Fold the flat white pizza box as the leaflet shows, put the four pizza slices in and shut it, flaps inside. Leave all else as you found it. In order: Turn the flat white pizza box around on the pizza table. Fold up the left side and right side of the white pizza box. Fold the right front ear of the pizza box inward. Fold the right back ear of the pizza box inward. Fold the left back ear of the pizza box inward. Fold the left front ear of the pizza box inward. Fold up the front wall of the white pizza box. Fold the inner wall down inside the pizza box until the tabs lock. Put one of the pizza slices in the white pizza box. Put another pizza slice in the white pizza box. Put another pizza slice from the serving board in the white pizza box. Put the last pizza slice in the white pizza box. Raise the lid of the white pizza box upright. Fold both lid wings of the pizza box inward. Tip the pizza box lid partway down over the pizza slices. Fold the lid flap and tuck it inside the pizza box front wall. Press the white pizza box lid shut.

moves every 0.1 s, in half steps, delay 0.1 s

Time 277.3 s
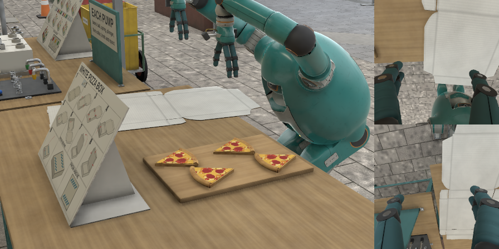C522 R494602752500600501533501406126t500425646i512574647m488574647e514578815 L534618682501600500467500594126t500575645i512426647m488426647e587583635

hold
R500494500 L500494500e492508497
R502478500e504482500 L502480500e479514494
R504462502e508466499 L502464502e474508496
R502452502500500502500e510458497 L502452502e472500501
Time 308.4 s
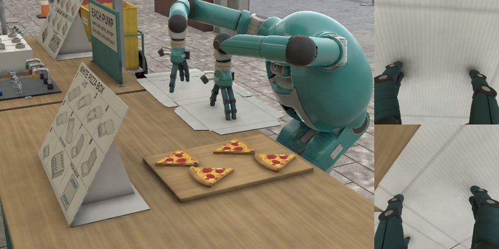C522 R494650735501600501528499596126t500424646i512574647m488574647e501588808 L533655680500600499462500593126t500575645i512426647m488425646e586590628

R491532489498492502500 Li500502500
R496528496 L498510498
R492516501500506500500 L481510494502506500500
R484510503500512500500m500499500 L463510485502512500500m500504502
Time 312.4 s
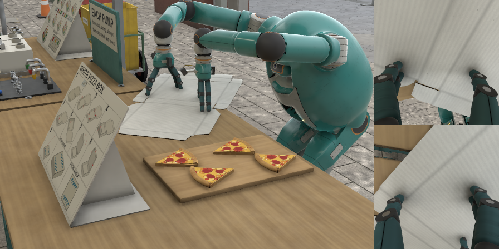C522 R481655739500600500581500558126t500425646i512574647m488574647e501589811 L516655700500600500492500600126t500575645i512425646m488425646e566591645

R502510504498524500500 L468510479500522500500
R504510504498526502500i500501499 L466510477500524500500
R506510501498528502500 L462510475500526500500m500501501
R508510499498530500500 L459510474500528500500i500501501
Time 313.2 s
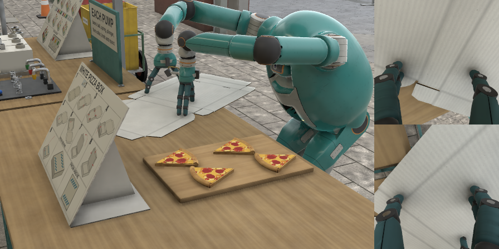C522 R483655739501600500597499523126t500425645i512574647m488573647e501589811 L501655689500600500531500595126t500576645i512426647m488426647e563595649

R516508474500534500500 L456510462500532500500t500498501
R515508468500532500500i500501500m500499501e499492472 L458510460500530500500
R515508463500530502500m500500501 L462510457500530500500m500501500
R514508461500528502500t500502501 L464510459500528500500
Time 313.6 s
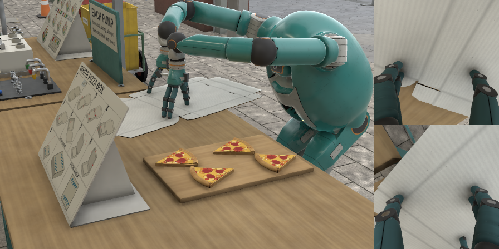C522 R486655734501600500600499500126t500424645i512575646m488574647e501587805 L492655681500600500551500586126t500576645i512426646m488426647e560597652

R512508459498526500500 L466510459500524500500m500501500
R510508459498524500500i500499500m500499500 L468510461500522500500
R510508459500522502500 L470510463500520500500t500497502
R510508459500520502500i500499500m500499500 L472510462500520498500
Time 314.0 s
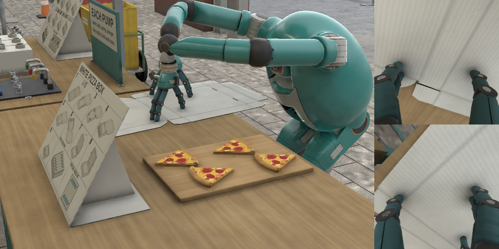C522 R488655726501600500599499484126t500424645i512575646m488574647e501588800 L486655674500600500564500577126t500576645i512426646m488426647e558598655

R507508467500514500500 L479510472500514498500t500496502
R502508482500508500500t500502501 Lt500496501
Ri500499501 Lt500496501i500500501
L498510496500502500500
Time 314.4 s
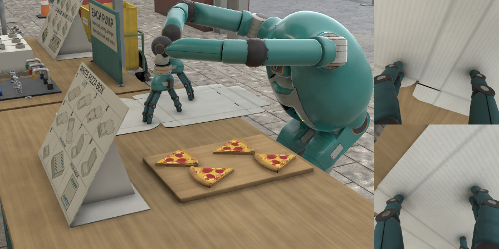C522 R489655720500600500597500474126t500424645i512575646m488574647e501588794 L482655669500600500571500570126t500576645i512426646m488426647e556599660

Lt500496501
Rt500503501i500498501
R502498498t500510500i500490500m500491500 L498504498t500490501i500508500m500509500
R502480498t500513500i500487500m500488500 L498492498t500486500i500512499m500512500
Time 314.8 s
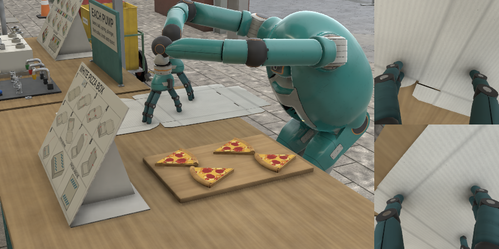C522 R489655720500600500597500474126t500425645i512574647m488574647e501588794 L482655668500600500572500570126t500575645i512426647m488426647e556599660

R505468506500490504500t500512500i500489500m500489500 L500480498m500512500
R514466517499474508500t500508500i500489500m500489500 L506470499500498500500t500491500i500510500m500511500
R520478524497464510500t500506500i500489500m500489500 L520474502504492500500t500494500i500512500m500512500
R523490528497456510500t500505500i500489500m500489500 L540482502510482499500t500494500i500512500m500512500
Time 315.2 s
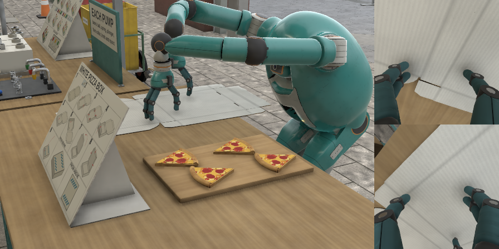C522 R491650722497600499599502484104t500439646i512560647m488560647e501585796 L482651668500600500571500570105t500561645i512439647m488440647e556597659

R523496530497452510500t500506500i500489500m500489500 L554490501512474497500t500495500i500511500m500511500
R525498530497452512500t500507500i500489500m500489500 L558496503514472497500t500494500i500512500m500512500
R525500530497452512500t500508500i500489500m500489500e506492546 L561500505514474497500t500493500i500512500m500511500e548494437
R523500530497450512500t500508500i500496500m500496500e508490547 L560498503514474497500t500491500i500505500m500505500
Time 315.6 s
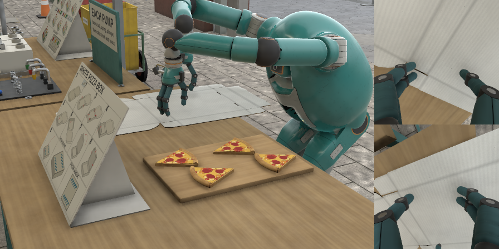C522 R496648728490599494598511518083t500446646i512546647m488546647e502583806 L493649669500600508558493581083t500554646i512454647m488455647e565596646

R523498530497452510500t500508500i500495500m500495500 L560498503514472497500t500491500i500505500m500504500
R525498532497452510500t500509500 L560500503514472497500t500491500
R523500532499452512500t500502499i500495499m500495499 L560500503514472497500t500497500i500505500m500505500
R523500530497452512500t500517497i500484497m500484497 L560498503514472497500t500482497i500516497m500516497
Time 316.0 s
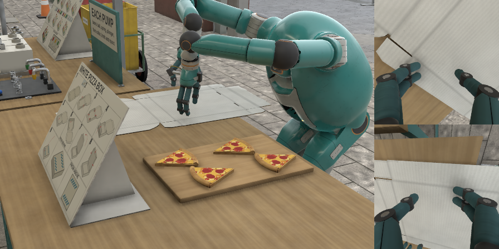C522 R502648736484598486580521557064t500457646i512539647m488539647e504583820 L508648670499598519537483591064t500543646i512462647m488462647e580595631

R523500530495452511500t500501500i500499500m500499500 L560498503514474497500t500497500i500502500m500502500
R523500532493452507500t500501501i500504501m500504501 L560498503514474497500i500496500m500495500
R521500532490452503500t500496501 L561500505514472497500t500505501i500492501
R521498532490450501500 L561500505514472497500
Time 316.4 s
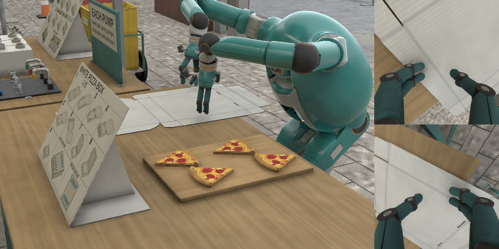C522 R507648742485596475552529580057t500462646i512536647m488536647e508585833 L522648671496596528517473595056t500538645i512465646m488465646e594595623

R521498532490450503500 L560500503514474497500
R521500532488450503500 L560500503514474497500
R521500532488452501500 L560498503514474497500
R521498530488452501500 L560498503514474497500
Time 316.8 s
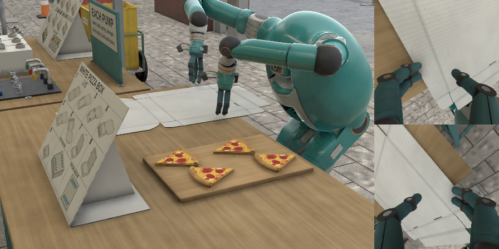C522 R512648749496593463519537591059t500461646i512537647m488537647e516587847 L535647672491593536496463593059t500538646i512463646m488462646e610594617

R521500530488450503500 L562500502514472497500e577486489
R521500530490450503500 L560500503514472497500e576482495
R521500530490450503500 L560500503514474497500
R519500530488450503500 L563500504514474497500
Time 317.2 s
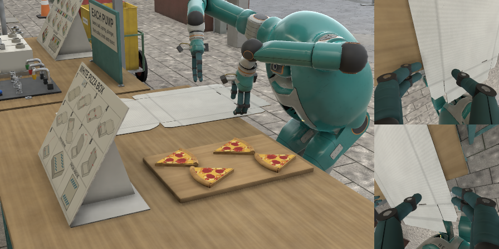C522 R516647755508589456489545589059t500461646i512538647m488537647e522587854 L547647673485589542479455587059t500538646i512463646m488462646e623592616

R514500523490462501500 L547498504510480497500
R507500511496482500500 L520498502504490498500
hold
L498502498
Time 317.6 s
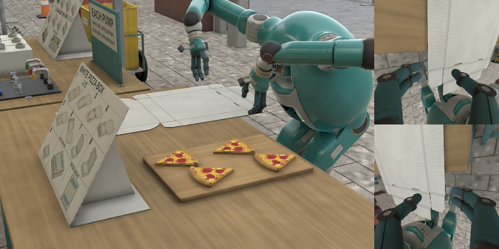C522 R520647760520586454466550579059t500461646i512538647m488537647e526588859 L557647674480587546465450579059t500538646i512463646m488462646e636589616

hold
R504512496 L500512504
R507534491500498500500 L501534512
R511546485 L500546518500498500500
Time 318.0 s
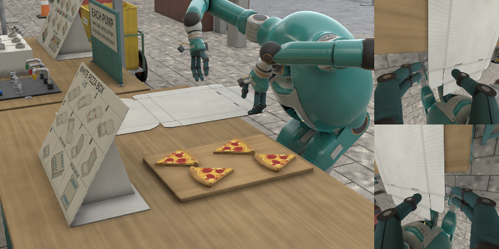C522 R520649759520586454466550579059t500461646i512538647m488537647e525588858 L556649675480587546465450580059t500538646i512463647m488462646e635590616

R514544479500498500500e476506478 L498542524
R516530472 L493528531
R517510464 L485512535
R515494466504500502500 L485494534498500498500
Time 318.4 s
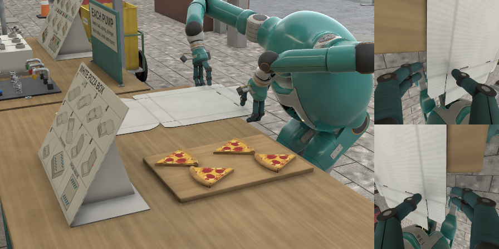C522 R523657754520586454465550579059t500461646i512538647m488537647e519590852 L555657680480587545465450579059t500538646i512463647m488462646e629593615

R512476473511500505500 L488476525490500497500
R498470478515500507500 L483470514485500493500
R480474480515500507500 L470474499483500493500
R460484476515500507500 L455484486485500493500e445492509
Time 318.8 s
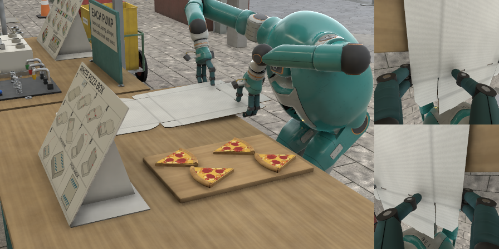C522 R524652748517591462463542583061t500461646i512539647m488538647e513588844 L552652684483591538463458583060t500538646i512461646m488462646e618593616

R447494473512500505500i500498500e473490448 L444494481487500493500
R441500471512500505500i500497500 L440500477488500495500m500502501
R441502469511500505500m500498500 L438504476488500495500i500503500
R441504469511500505500i500496500 L438504476489500495500i500504500
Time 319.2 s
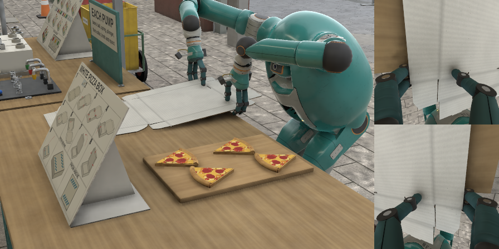C522 R512651743513595471461532587062t500461646i512540647m488539647e507587833 L540651679487595529461468587061t500539646i512460647m488460647e606592619

R439502469511500505500 L438504478489500495500
R453504474515500507500i500495499m500497499 L450506484486500495500i500505500m500504500
R480506484519500510500i500494499 L476508496479500492500
R499508490523500512500m500496499 L492508505475500490500i500506500m500505499
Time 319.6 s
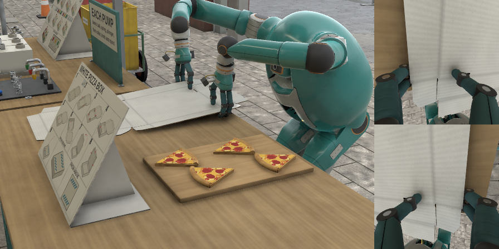C522 R502652738510597479461523589062t500461645i512540647m488540647e504588825 L529652675491597522460476589062t500539645i512460647m488460647e597593622

R503508494525500512500i500494500m500496500 L497508506473500490500t500501500
R503506494525500512500i500493500m500496500 L497508506473500490500m500505499
R503502492525500512500t500499500m500496500 L497504508473500488500i500506500
R507498487527500514500m500496500e498478430 L497498512471500487500e446478541
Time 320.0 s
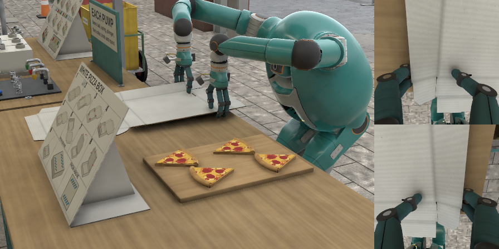C522 R501654737501600497459503591059t500462645i512538647m488538646e502585812 L528654675499600503459497591059t500538645i512462647m488462646e586591628

R508492481534500515500e500476414 L494492519466500485500i500505499m500504500
R510484479523500510500t500497501e504478431 L492484521477500490500t500503501
R510478479502500500500 L492480521498500500500
R510474479483500493500t500497501 L492476523515500507500t500504501i500504499
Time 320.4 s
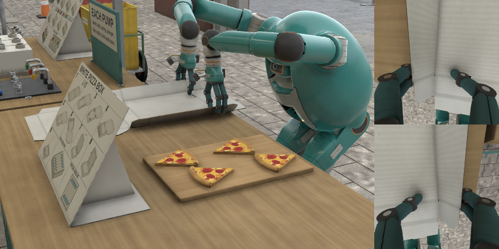C522 R502652734494599514460485590059t500462645i512538647m488538646e502581801 L527651678506599486459515590058t500538645i512463647m488462647e578588635

R510476479475500490500t500499500i500495499 L490476523525500512500t500501500
R512480477471498487500t500501500 L490482525529502513500t500499500
R512484475468498485500i500492499 L490484527531502513500
R514488473469500487500i500489499m500491500 L489488529531502513500m500509500
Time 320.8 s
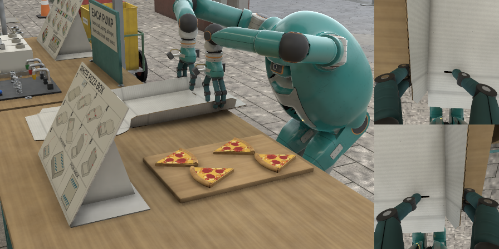C522 R504647731501600498460502591065t500460646i512542647m488542647e502582807 L525647681499600502459498591065t500540646i512458646m488458647e582588631

R513492471471500489500i500488499m500490499 L487492531529502513500i500511499m500511499
R513498469473498488500i500487499m500488499 L487500531527500514500i500512500m500512499
R513508469473498488500i500486499m500487499 L487508531527500512500i500513500m500513499
R512508475477500490500i500485499m500486499 L490510525523502510500i500513499m500514499
